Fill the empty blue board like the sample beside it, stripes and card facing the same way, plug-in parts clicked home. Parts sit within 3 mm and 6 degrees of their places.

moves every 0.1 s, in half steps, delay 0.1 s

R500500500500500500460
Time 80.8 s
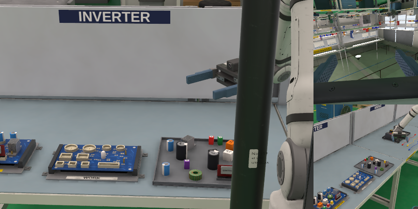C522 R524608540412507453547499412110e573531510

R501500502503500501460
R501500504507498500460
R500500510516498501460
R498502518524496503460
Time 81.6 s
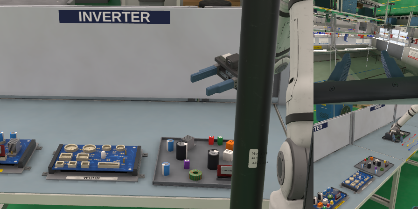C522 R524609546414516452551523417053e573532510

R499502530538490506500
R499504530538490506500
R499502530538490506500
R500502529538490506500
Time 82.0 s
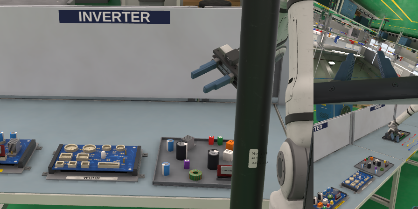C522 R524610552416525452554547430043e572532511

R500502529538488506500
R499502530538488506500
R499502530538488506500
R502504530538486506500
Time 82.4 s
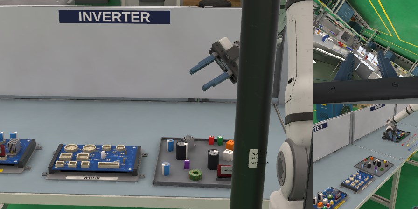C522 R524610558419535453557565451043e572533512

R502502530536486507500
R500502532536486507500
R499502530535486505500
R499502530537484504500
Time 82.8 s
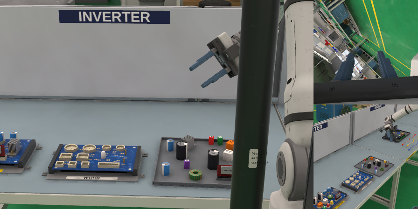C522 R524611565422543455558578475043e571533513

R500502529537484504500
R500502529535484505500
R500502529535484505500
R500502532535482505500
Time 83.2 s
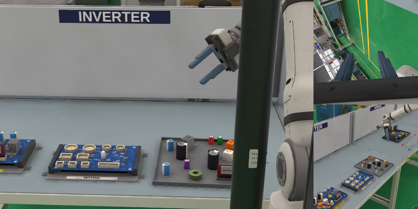C522 R524611571426552458556583502043e570534514

R500502532535482505500
R500502532534482503500
R500502529536482502500
R500502529536480502500
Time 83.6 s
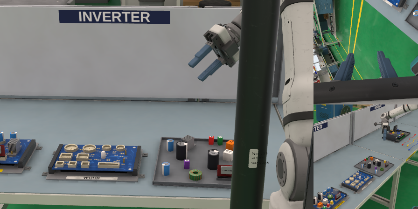C522 R524612577429560462552580530043e569535516

R500500529534480503500
R500502532534480503500
R500502532534480503500
R500502532533478502500
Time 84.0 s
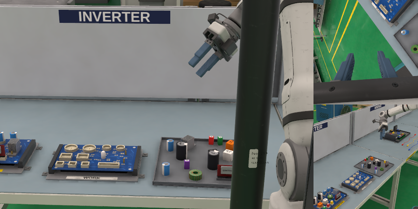C522 R524612584433567468543571556043e569535517

R500500532533478502500
R500502532533478502500
R502500530534478501500
R502500530534478501500
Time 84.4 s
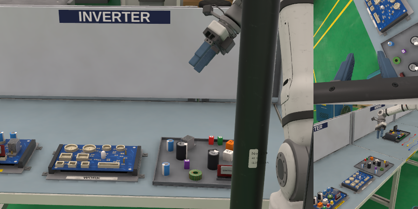C522 R524613590436573474532556577043e568537518

R499500530532478500500
R499502530532478500500
R500502532533476499500
R500500532533476499500
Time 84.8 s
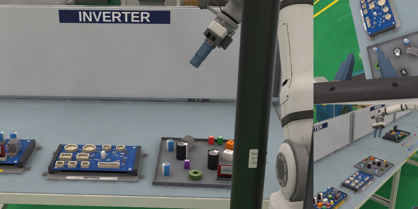C522 R524613596440578481518536592043e567537519

R500500532530476498500
R500500532530476498500
R502502530529478497500
R502500528527480496500
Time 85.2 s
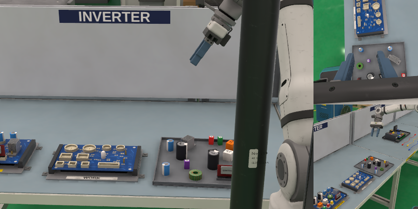C522 R524613603443582489501514599043e566538521

R500500522522484497500
R500500514516488499500
R500498507509494499500
R499498503
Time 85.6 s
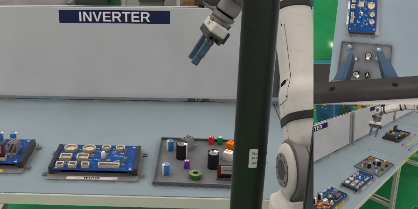C522 R524613607446584494490501600043e565539521

hold
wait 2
R502502499
R500510500e500510500
R500520500e500522500
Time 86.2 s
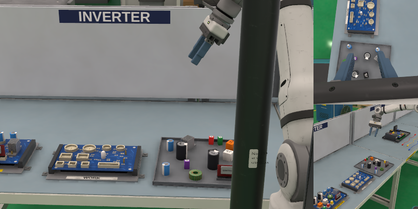C522 R524613607446584495490500600043e565539521

R499530498e500532500
R500536500e500538500
R500546500e501544502
R500554500e499546503
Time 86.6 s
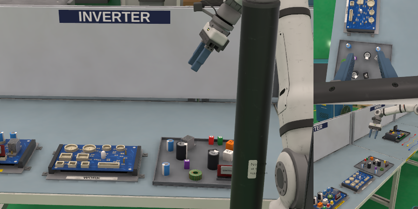C522 R524619607446584495490500600043e565544521

R500550500e501544502
R502544499e500542500
R502542499e500542500
R500544500e500542500
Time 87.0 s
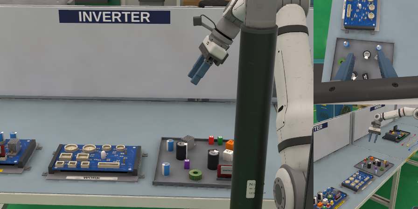C522 R524629607446584495490500600043e565553522

R500540500e500542500
R499542498e500542500
R499540498e500542500
R500540500e500542500
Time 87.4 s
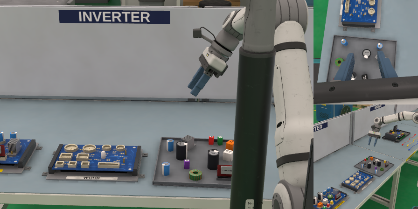C522 R524638607446584495490500600043e565562522

R500542500e500544500
R500542500e500544500
R500544500e500544500
R500540500e500542500
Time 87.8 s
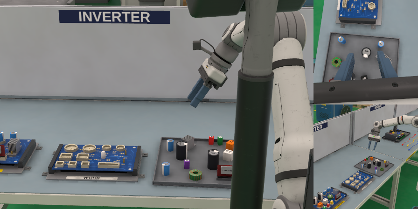C522 R524647607446584495490500600043e565571522

R502542499e500542500
R500542500e500542500
R500540500e500542500
R500542500e500542500
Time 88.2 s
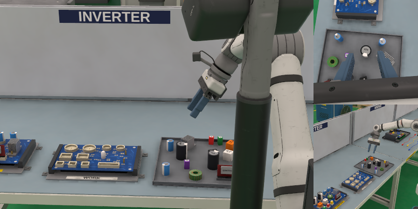C522 R524656607446584495490500600043e565580522

R499540498e500542500
R500540500e500542500
R500540500e500542500
R502542499e500542500
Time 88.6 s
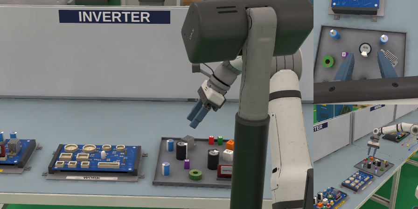C522 R524664607446584495490500600043e565588522

R500540500e500542500
R500534500e501542497
R500526500e501536497
R499514498e501522497
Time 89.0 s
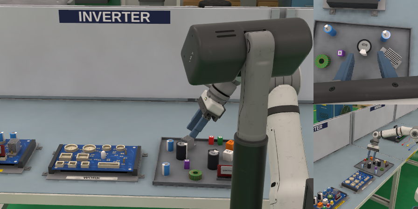C522 R524672607446584495491500600043e565597521

hold
R500500500
hold
hold
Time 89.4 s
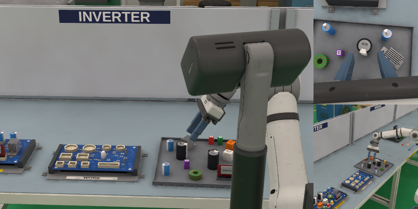C522 R524674607446584495490500600043e565600521

hold
R493512497
R485526496500498500500
R474544494
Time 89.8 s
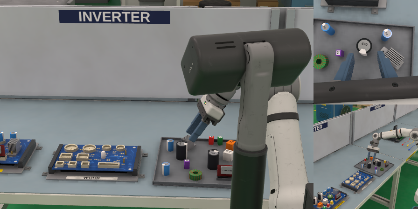C522 R523676607446584495490500600043e565600521

R468554493
R471550493
R479534498
R488516501
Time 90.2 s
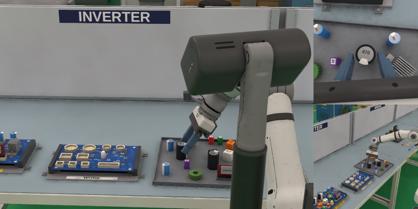C522 R518685606446584494490500599043e563602523

hold
hold
R502500499500500500460
R502500499500500500460
R500500500500500500460
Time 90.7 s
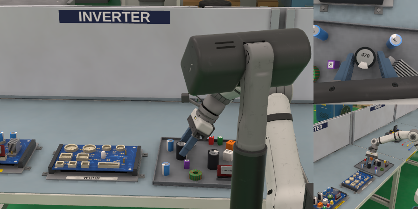C522 R517687606446584494490500599043e562602524

R500500500500500500462
hold
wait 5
R500486500
R494472499
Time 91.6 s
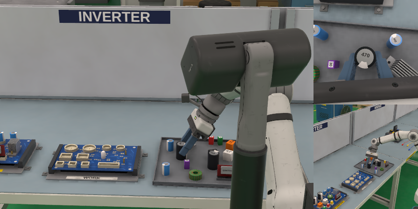C522 R517687606446584494490500599033e562602524

R470458502500506500500
R441456502500516500500
R423466505500528500500
R421478506501536502500
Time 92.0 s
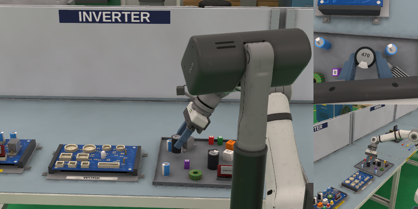C522 R511680606446584497494500600033e560601521

R422486507501538502500
R422488507499540503500
R424490506500540500500
R424492506500540500500
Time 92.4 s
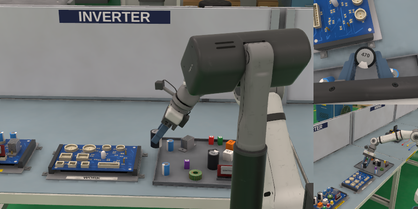C522 R495676608447584511521500598033e554598517

R426490505500540500500
R427492507501540502500
R427490507501540502500
R426492505500540500500
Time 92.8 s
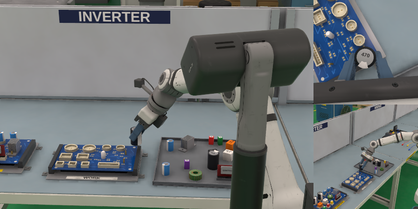C522 R479675609452584526547500588033e547598514

R427492504498540501500
R427492504500540500500
R429490506500540500500
R426492505500540500500
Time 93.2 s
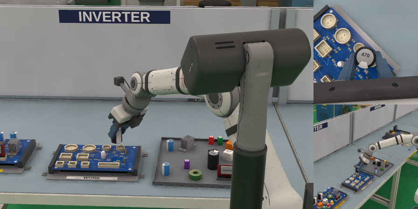C522 R464673610461584538570500571033e538601513

R429492506499540503500
R429492503501540502500
R429492503500542500500
R425496503500540500500
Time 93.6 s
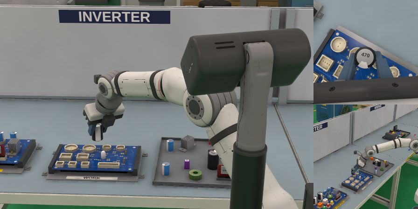C522 R450671611473584547587500549033e526608514

R422506503498534501500
R425516503501526502500
R448524502501516502500
R474526501
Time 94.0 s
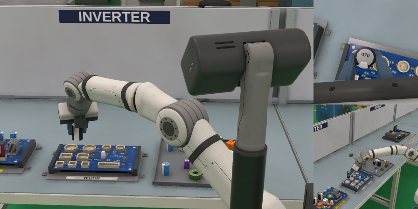C522 R434672612486584552596500527033e511623518

R494514499
hold
hold
hold
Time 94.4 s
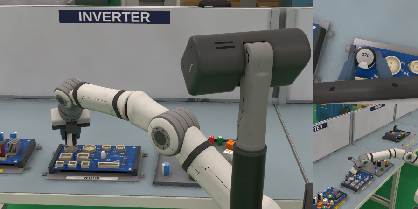C522 R431676612487584553597500524033e508627519

R500504500
R500510500
R499514498501500497500
R499514498
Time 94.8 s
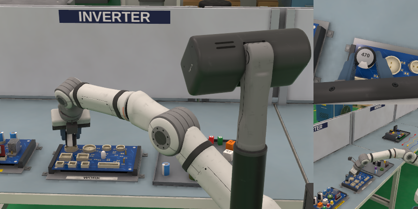C522 R431677612487584553597500524033e508627519

R499514498
R502516499497500499500
R502522499
R500530500494500499500
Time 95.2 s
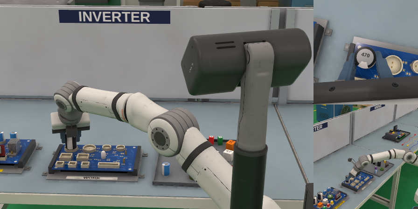C522 R430679611487584553597499524033e508627519

R500538500493500497500
R502544499
R502546499492500496500
hold
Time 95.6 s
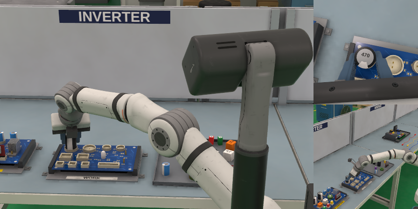C522 R430681612487584553597500524033e508628519

R502528499493500497500
R502514499496500498500
R502502499499500498500
R501494502
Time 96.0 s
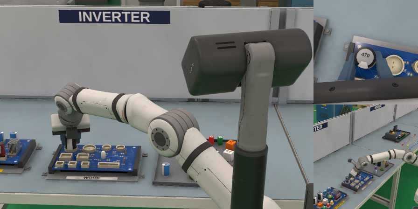C522 R430681612487584553597500524033e508628519

R501492502500500500500
hold
hold
R503492501503500501510
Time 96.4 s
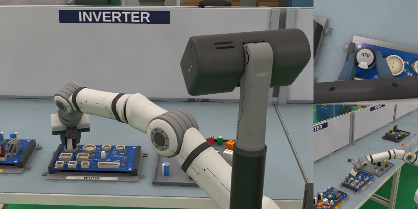C522 R430681612487584552597500524033e508628519

R503492501503500501506
R502494499500500500500
hold
hold
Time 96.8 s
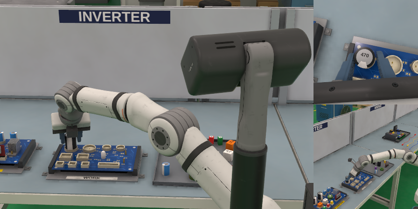C522 R431680612487584553597499524039e508627519

hold
R500488493
R504476485
R508452470
R517440461500498500500
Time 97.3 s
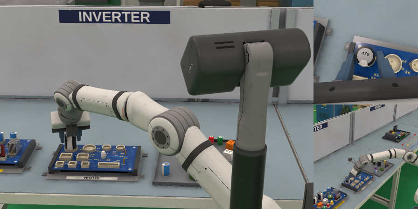C522 R431677610487584553597499524039e509626518

R547444463500490500500
R580464472500478500504
R592482485500468500500
R580494493500464500500
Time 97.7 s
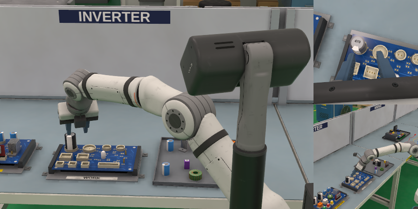C522 R440667603483584552595499532039e519610511

R568504497499462498500
R565504496497460499500
R565502496497460499500
R565502496499460498500
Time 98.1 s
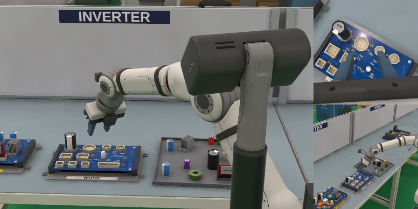C522 R455667602470584545583500556043e533600507

R565504496499458498500
R565504496500458500500
R565504496500460500500
R566504493499460498500
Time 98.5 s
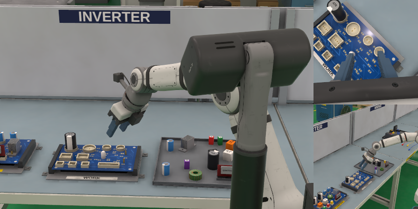C522 R468668601458584534564500577043e543595506

R566502493499458498500
R567502495502458499500
R567504495502460499500
R569504494499460498500
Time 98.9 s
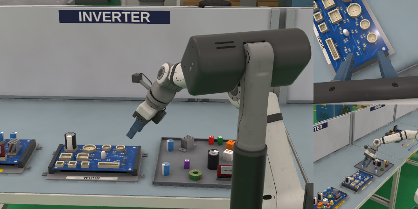C522 R482668600451585521539500592043e550594507

R569504494499460498500
R569504494499460498500
R569504494500458500500
R569504494500458500500
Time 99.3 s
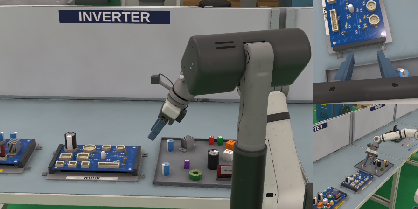C522 R496669599447585506512500599043e556594510

R569504494500460500500
R570504493501460497500
R571506494499460498500
R570504496499460498500
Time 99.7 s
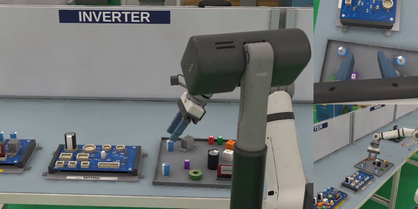C522 R510670598448585491483500599043e560596515

R571504494500460500500
R571504494500460500500
R576504494500460500500
R579508494501462497500
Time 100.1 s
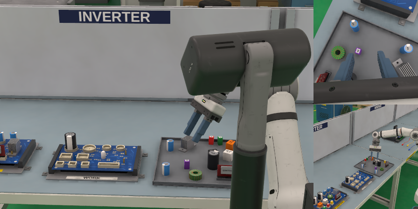C522 R525671597453585476456500590043e564599521

R584514491501468497500
R581524488499474498500
R553528488
R519526489500494500500
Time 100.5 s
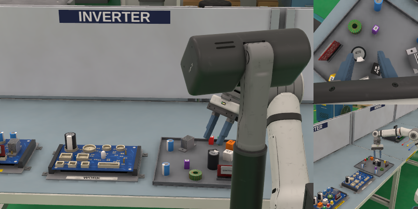C522 R542674595460585466436501577043e569602524

R500516493
hold
hold
R500500500
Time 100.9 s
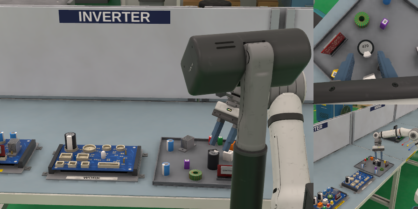C522 R544677594461585465434501575043e570602524

hold
R495508496
R491516494
R485530489
R483538485
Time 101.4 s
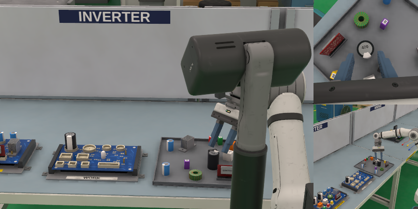C522 R543679593461585465434501575043e569602524

R483534485
R488524489
R494512495
hold
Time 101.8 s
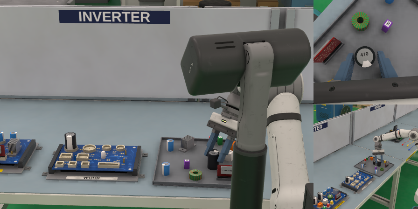C522 R540686590461585465434501575043e568602524

hold
R502500499500502500460
R502500499500502500460
R500498500500500500460
R500498500500500500463
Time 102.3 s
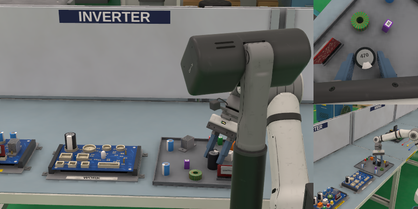C522 R540686590461585465435501576037e568602524

hold
hold
hold
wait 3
R500488500
